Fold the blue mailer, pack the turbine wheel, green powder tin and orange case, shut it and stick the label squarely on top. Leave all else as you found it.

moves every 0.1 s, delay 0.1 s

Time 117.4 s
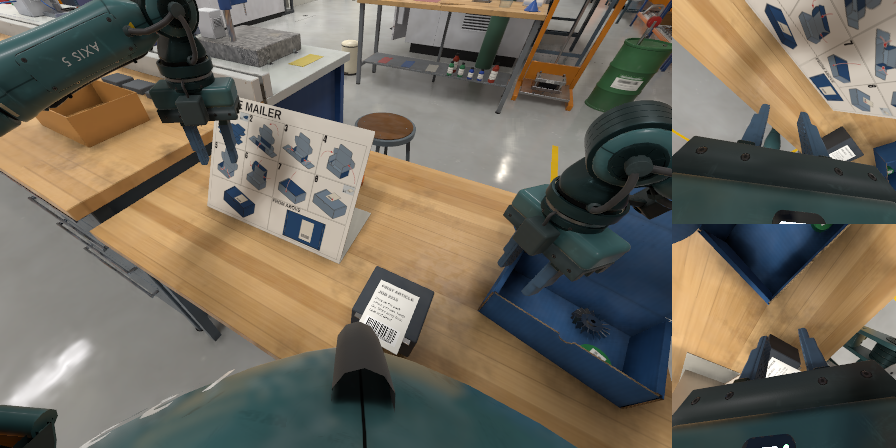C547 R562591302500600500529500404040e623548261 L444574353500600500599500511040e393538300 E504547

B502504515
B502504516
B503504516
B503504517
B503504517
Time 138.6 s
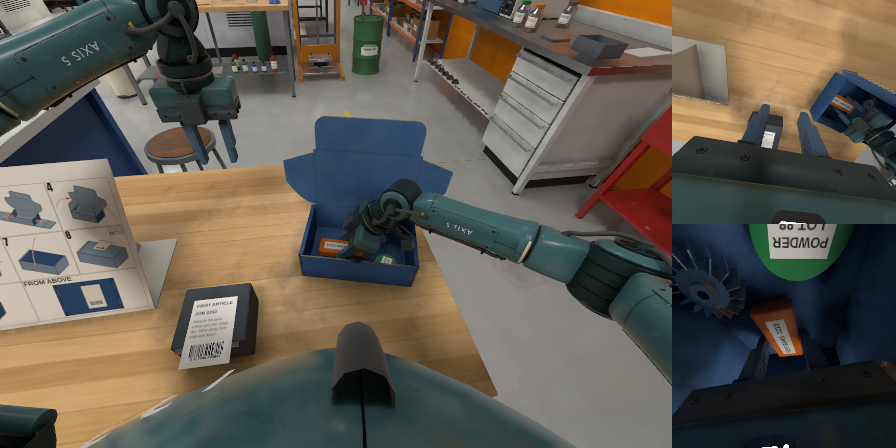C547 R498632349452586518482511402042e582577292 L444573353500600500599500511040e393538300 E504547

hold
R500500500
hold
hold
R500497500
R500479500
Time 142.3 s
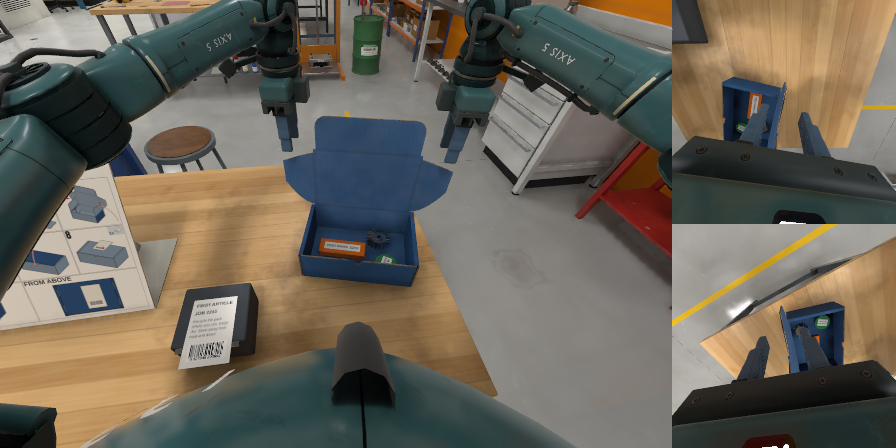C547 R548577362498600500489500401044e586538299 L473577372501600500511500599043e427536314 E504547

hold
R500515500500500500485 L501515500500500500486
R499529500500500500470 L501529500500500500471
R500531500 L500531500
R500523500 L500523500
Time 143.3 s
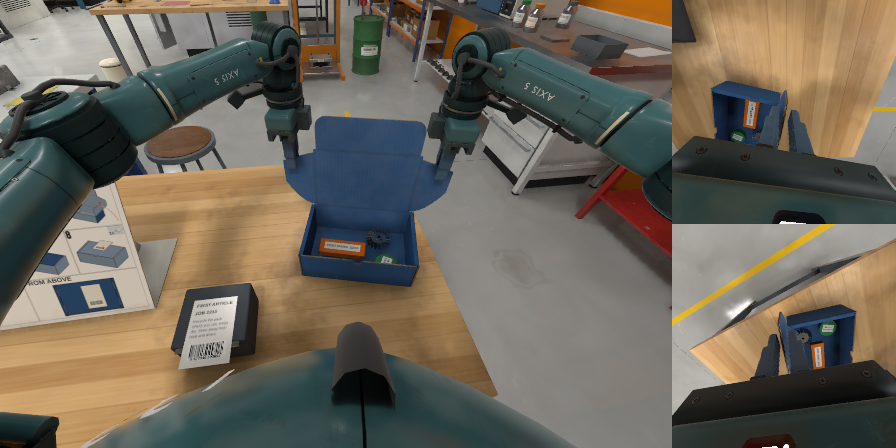C547 R548589362498600500489499401014e587544299 L473589372502600500512500599014e425543314 E504547

hold
hold
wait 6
R500499500
hold
hold
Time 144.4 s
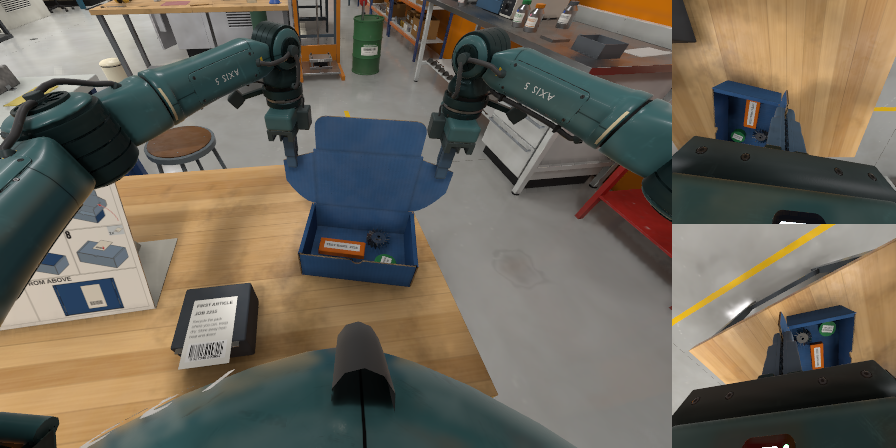C547 R548589362499600499488499401002e587544299 L473589372501600499512501599002e426543314 E504547

R499499495503511500500 L500500494502489499500
R498500490504523500500 L500500488504477499500
R496500487505527501500 L501501486504473499500
R495500488505527501500 L502501487503473498500
R494501489504526502500 L502501487503473498500
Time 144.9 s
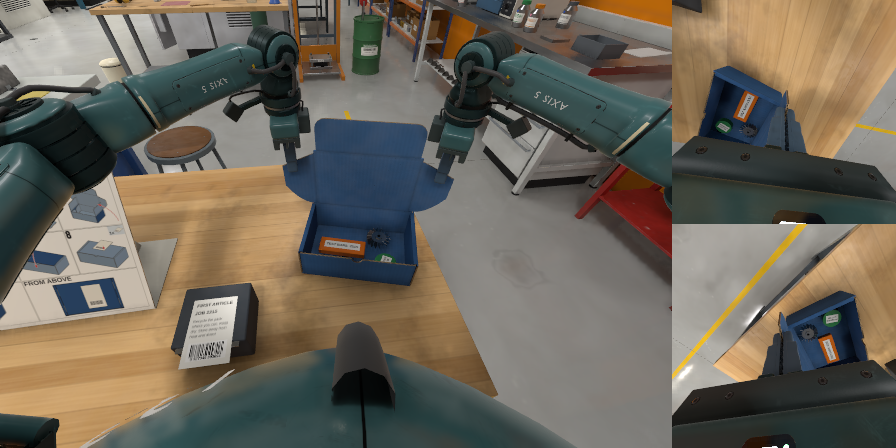C547 R547589357500600506453505412002e593545296 L474589367502600506475495597002e418544312 E504547

R493501489505527502500 L503502487503473498500
R493501489505527502500 L504502488503473497500
R492501490505527503500 L505502488503473497500
R492501491505527503500 L506502489503473497500
R492502492505526503500 L506502490503473497500
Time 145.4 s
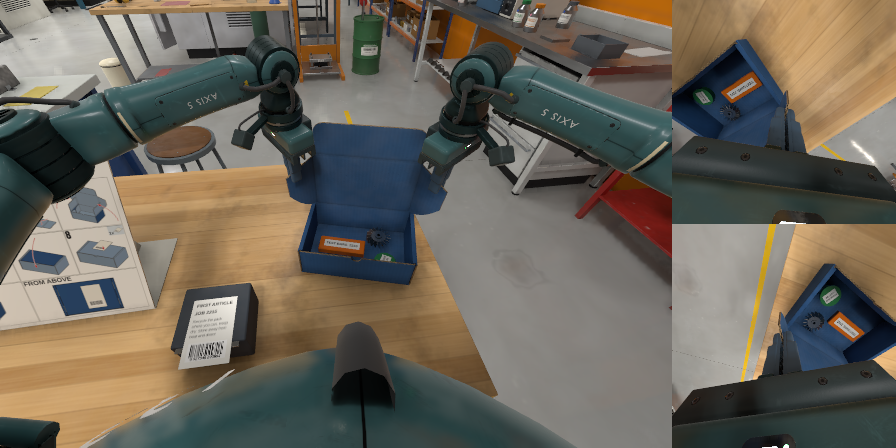C547 R543590351501599513416508446002e596547293 L476590361503599514431492572002e412546310 E504547

R491502493506526504500 L507503490503473496500
R490502494506527504500 L507503491503473496500
R490502495506527505500 L507502493503473496500
R490502496506526505500 L507503494503473495500
R491503496506526505500 L507503494502473495500
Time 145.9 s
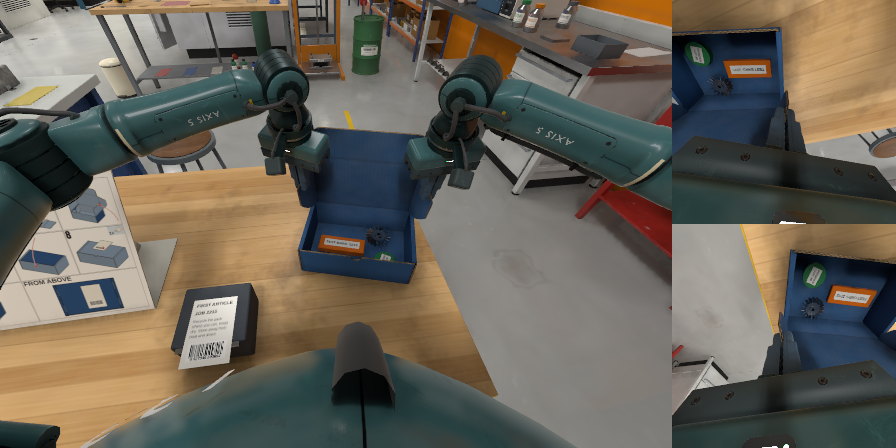C547 R538591348502598520401504488002e597549293 L480591356504598522406496535002e411548310 E504547

R492503496507525505500 L506503494503475495500
R494506494511517503500 L503506492508483496500
R497509490515508500500 L499510489512491497500
R500512487517502498500 L497513487515497498500
R501513487518500497500 L496514487517500500500
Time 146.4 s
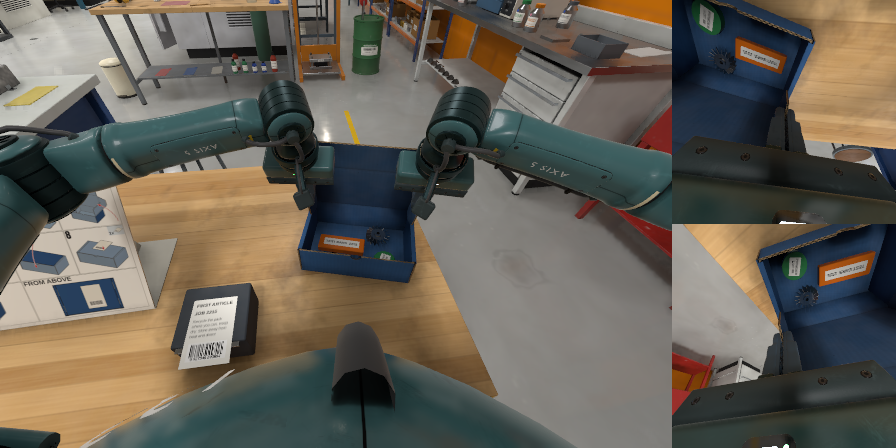C547 R534595344504592538402498517002e598553292 L483595352505592539400504506002e409551308 E504547

R502515488518499497500 L496515488517501501500
R502514489517498497514 L496514489515501501500
R501509492511499498500 L497509493509501501500
L499503498503500500500
hold
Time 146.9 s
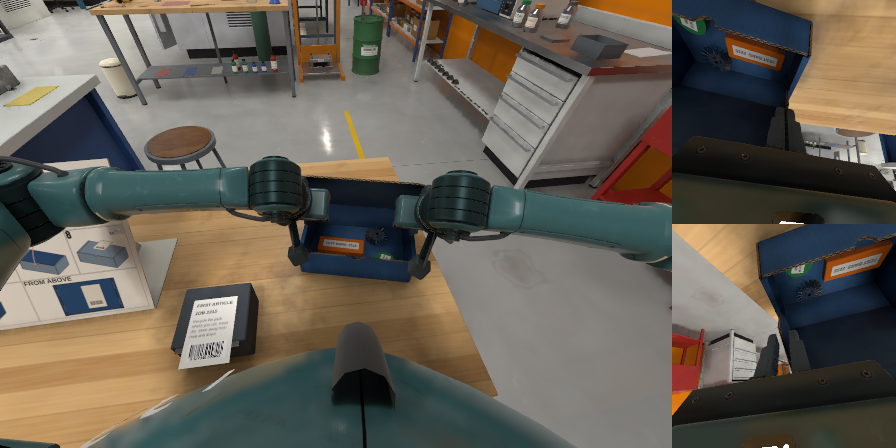C547 R534601339507579561401497515016e603559286 L481601346507579560400502509002e402557304 E504547

R500498498499500500500
R499485488495500500500
R499473480490500502500e503481502
R505477485488501512503
R511487494486503521500
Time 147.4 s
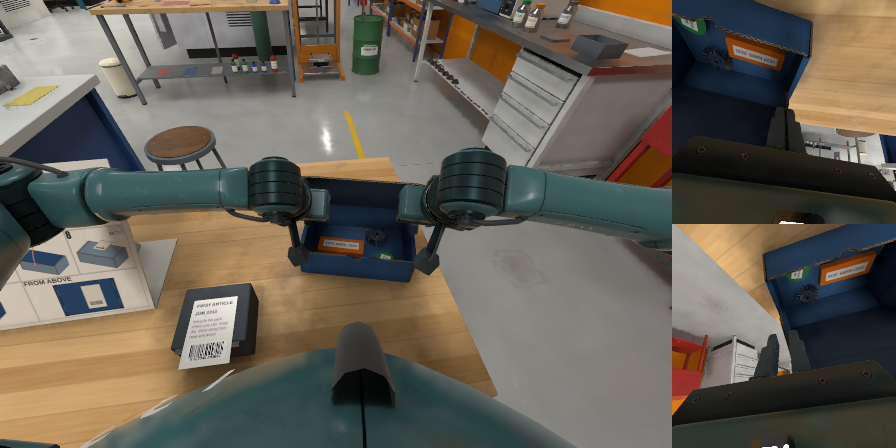C547 R535592333501586552402492516019e606554285 L482601346507579560400502509002e402557304 E504547

R515493499486504525500
R514492500486504526500
R513491500486504527500
R511490500487504527500
R508492500487504526500
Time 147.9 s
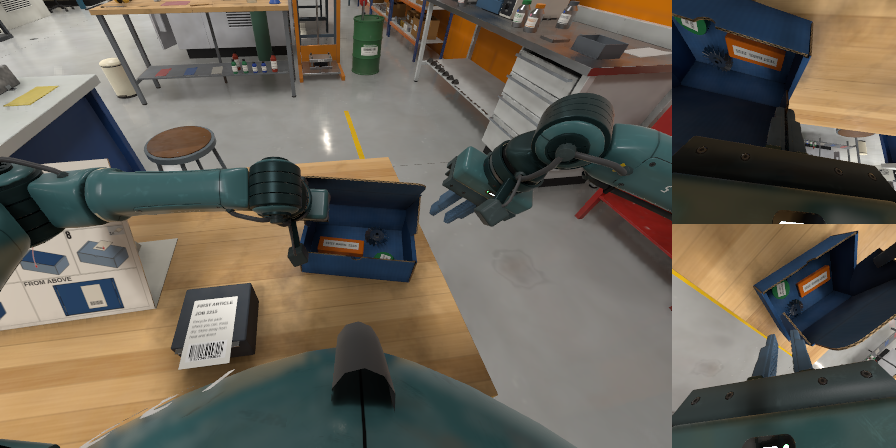C547 R542587333460587530418452530019e619555268 L481601346507579560400502509002e402557304 E504547

R504493500487503526504
R500494500486503527500
R499494499486504526506
R497494499486504526500
R496494500487504526503
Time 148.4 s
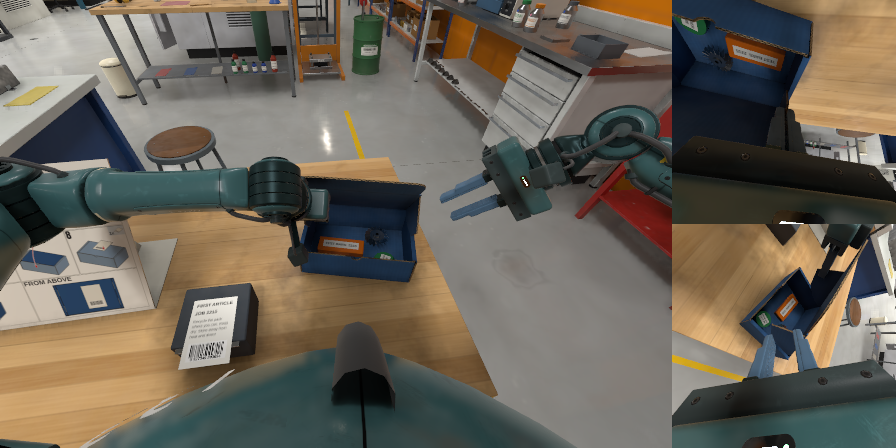C547 R542583333424563514451429551026e621560261 L481601346507579560400502509002e402557304 E504547

R496494500487504526500
R496494500487504526503
R496494500486504526500
R496493501486504527504
R497492502487504527500
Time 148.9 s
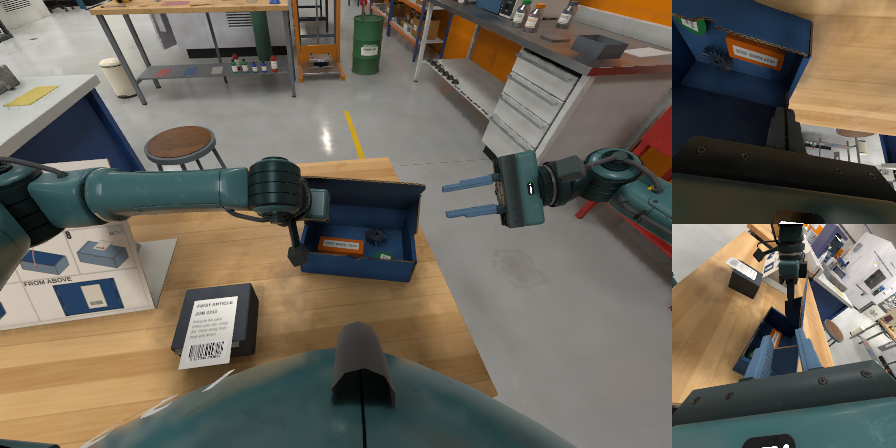C547 R541580333404527509487430570036e621567258 L481601346507579560400502509002e402557304 E504547

R498493502488503524500
R499496501492502515500
hold
hold
hold
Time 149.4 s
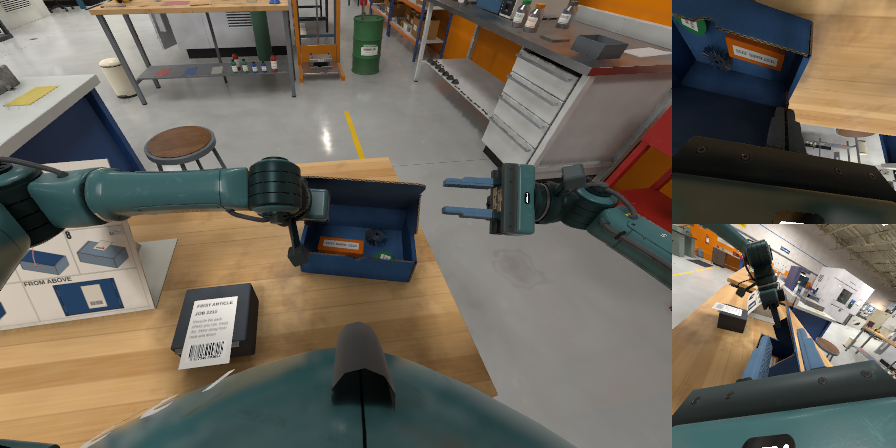C547 R540578334401500512509440579036e618574256 L481601346507579560400502509002e402557304 E504547

hold
hold
L501499500
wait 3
R484500506500500500489
R469500512500499500478
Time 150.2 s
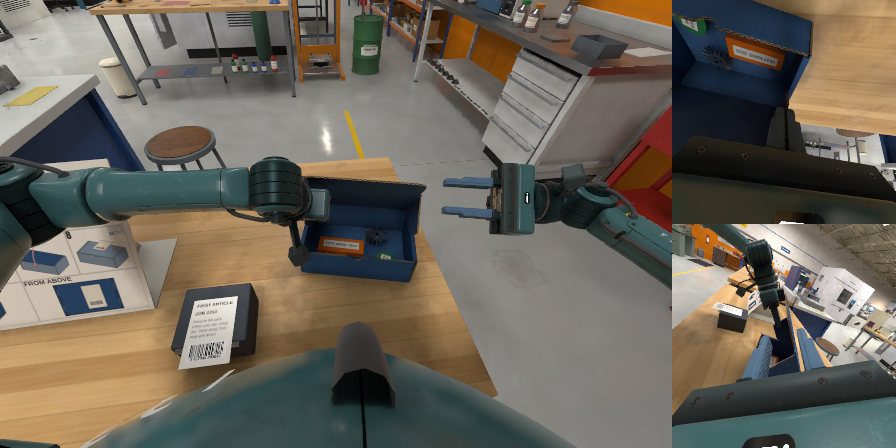C547 R538578335401500512509440579035e617575258 L481601346507579560400502509002e402557304 E504547

R468500510
R476500505500500500474 L500500500501500500514
R488500501
hold
R499501499
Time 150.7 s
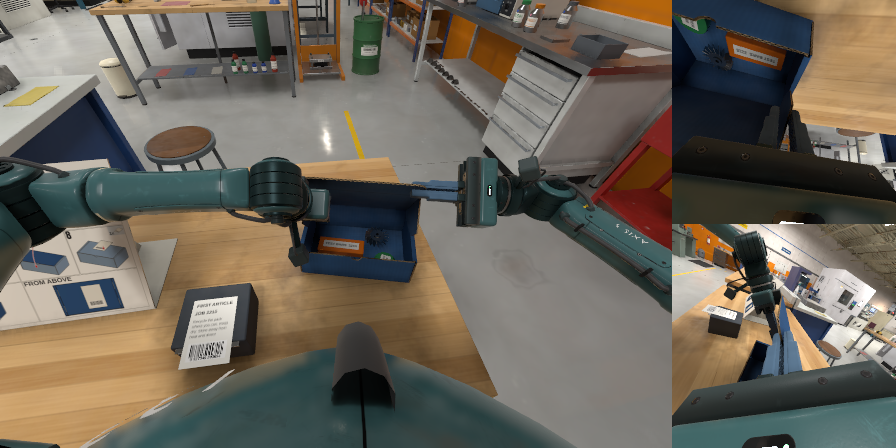C547 R527578338401500511509440579002e613578264 L482601346507579561400502509016e402557304 E504547

L500498498
L499485489495500501500
R499501499502500499500 L495473480491500501500e495482501
R499504496514500498500 L481481487490500501503e485483494
R498508493526499496500 L467496500491500500493
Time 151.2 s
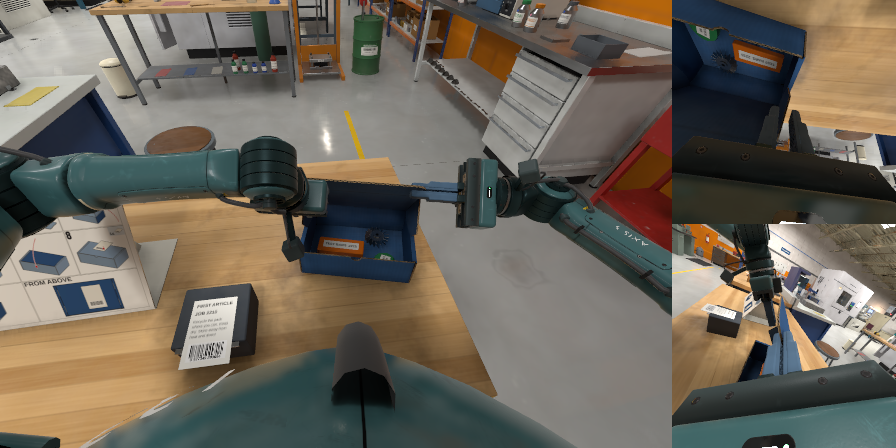C547 R527579337401499511509433573002e612579263 L478594341506585553400502509016e399552304 E504547

R498511492532499496500 L466507516489501494500
R498513492534499496500 L472511527486503487483
R499514492535500496500 L480514534485504483500
R499516491535500496500 L487515537486504482500
R499518492535500496500 L497516539486505480500
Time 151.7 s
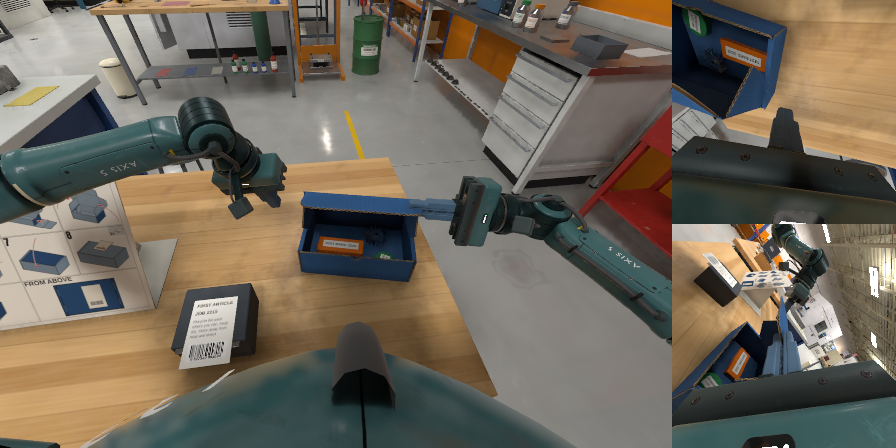C547 R527586333401499511503402521002e611586258 L465599355529591529404527511000e388555295 E504547

R499519493534500496500 L506516540486507479500
R499517495530500496500 L510515537488507481500
R499516496527500496500 L510513533489506483500
R500516497525500497500 L510512528490505485500
R500515498524500497500 L513511522491504487500
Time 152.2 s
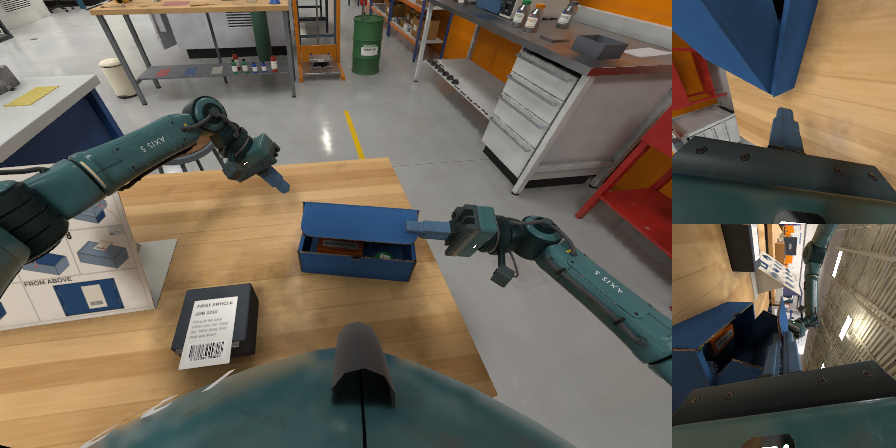C547 R526595329401499511497406466002e607593253 L469607375561579503421560511000e404563304 E504547

R500514499523500497500 L515512517493503490500
R500514500523500497500 L519513513495503492500
R500516500527500496500 L528517507497501495500
R500519500532500496500 L537521501
R500519502534500496500 L540523497
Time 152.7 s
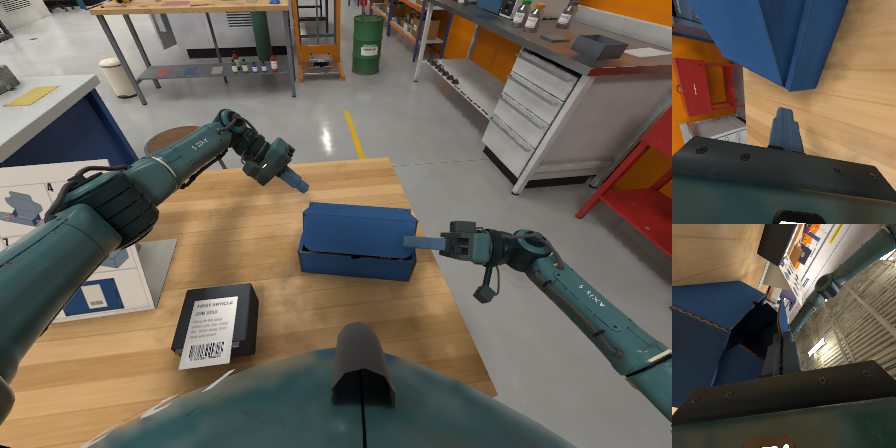C547 R526602329401499511493429430002e603598251 L480614380571570494430571508000e423565310 E504547

R500516503530500496500 L536520496
R499509502517500497500 L521511498
R499500501501500499500
R499488501482500501500
R500478502468501503500 L499500500
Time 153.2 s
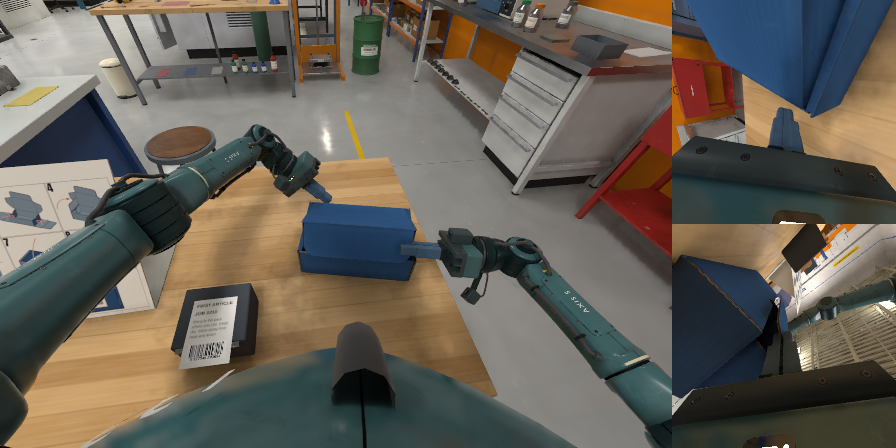C547 R526606330401499511491452413002e598602251 L492621378571571494430571507000e433568310 E504547

R501474503463501503500
R501473505462500503500
R502474508462500504500
R502474509462500504500
R502474511463500503500
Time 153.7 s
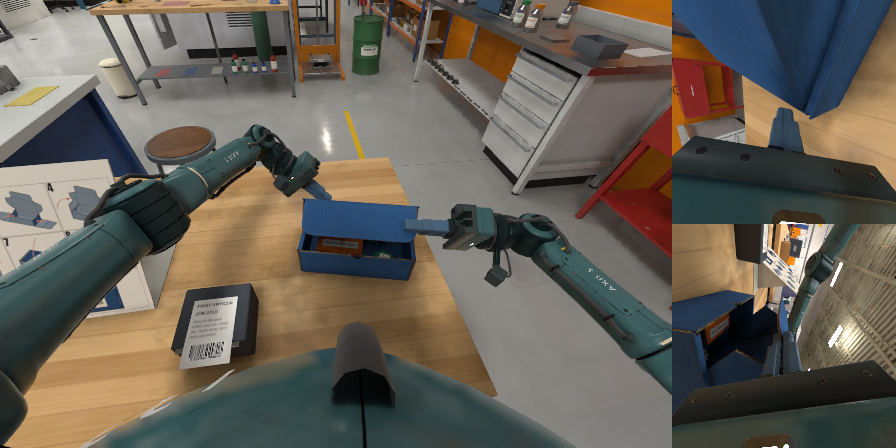C547 R526591333401500511498404473002e607592256 L492621378571571494430571507000e433568310 E504547

R502477511467501503512
R501488506481500502500
R500496502
hold
R505500500501500499509
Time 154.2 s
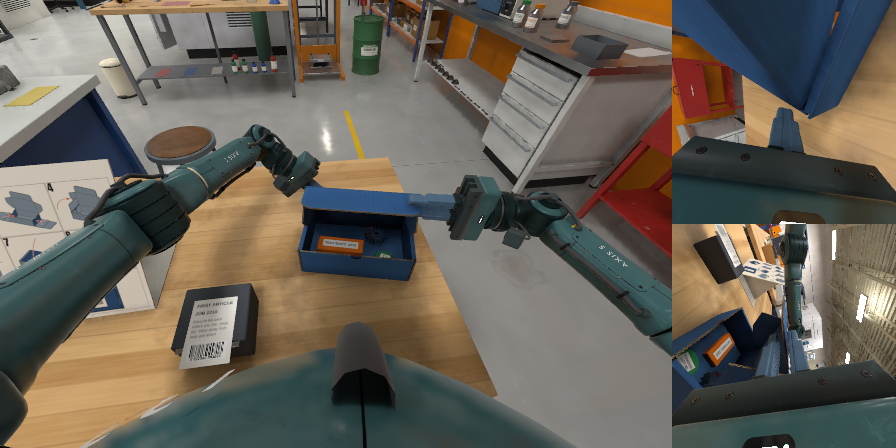C547 R527585336401500511501400504014e608587260 L492621378571571494430571507000e433568310 E504547

R521499498
R531497498502498498506
R524493500506492493500
R512488504510485488506
R505485506512481485500
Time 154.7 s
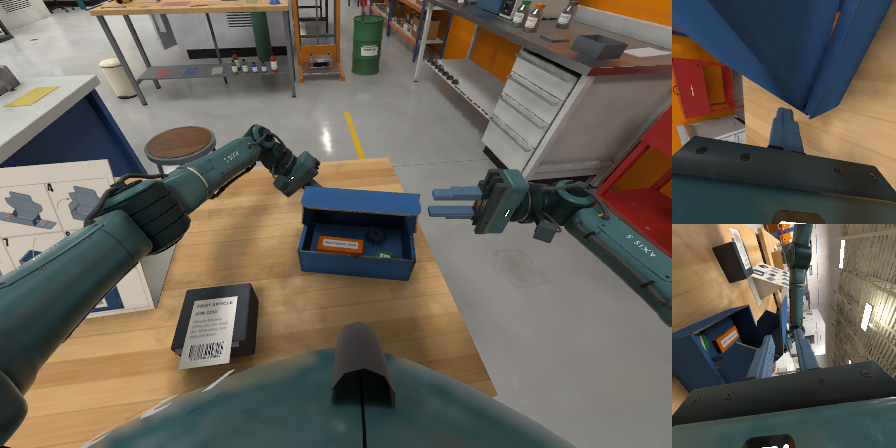C547 R537582336400510500490401494034e611581264 L492621378571571494430571507000e432568310 E504547

R502485507513480484505
R499486506514480483500
R494488506514480483504
R486489506514480483500
R479491506514480483505
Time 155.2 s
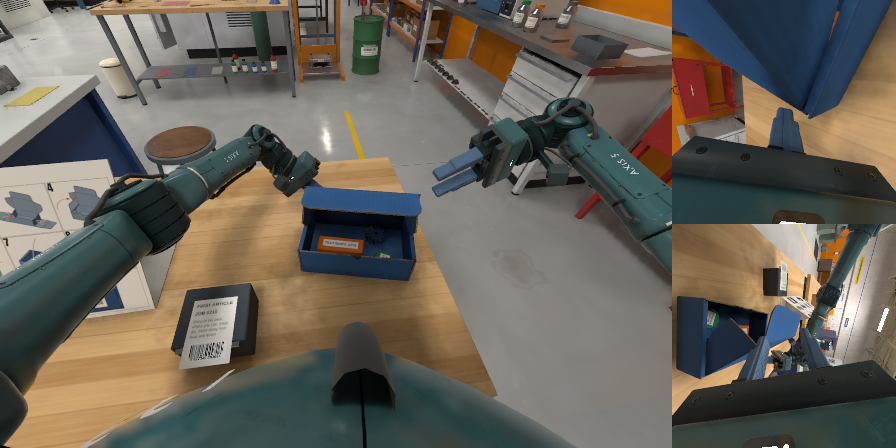C547 R536575339412540473470411465043e603571281 L492621378571571494430571507000e432568310 E504547

R473494505514481483500
R469497504514481483504
R468497504514480484500e465471527
R468497505514480484504e465463524
R469498506514481483500e463462520
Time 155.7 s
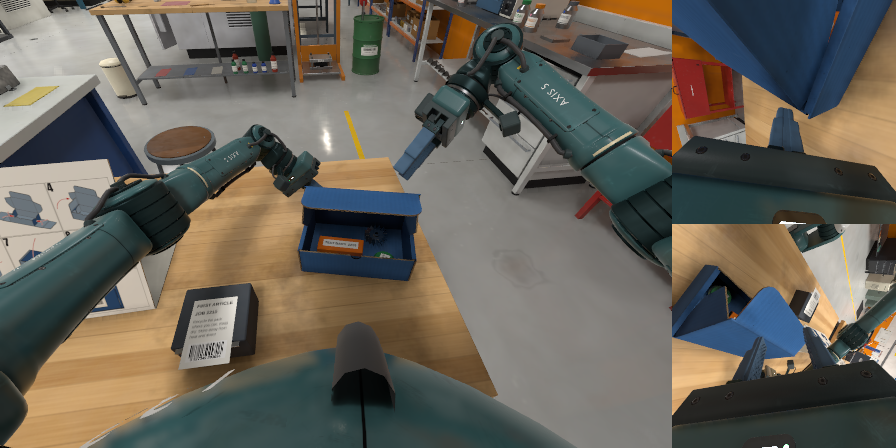C547 R519572342447575460467439428056e582552300 L492621378571571494430571507000e433568310 E504547

R470500507514481483503e459463517
R469504510514480484500e453464513
R468509512514480484500
R467513514514481483500
R471513513513483485500
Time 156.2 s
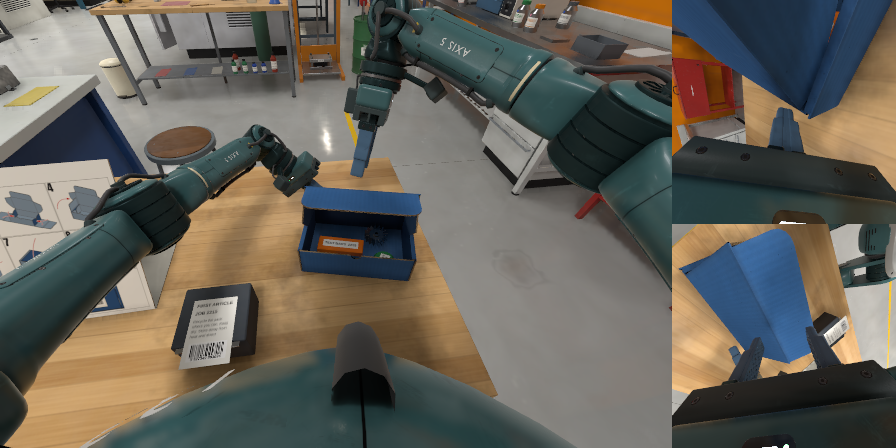C547 R503575347484594469481466408059e562537306 L492621378571571494430571507000e433568310 E504547

R484508507507491492500
R496503502502498498503
hold
hold
R499500500
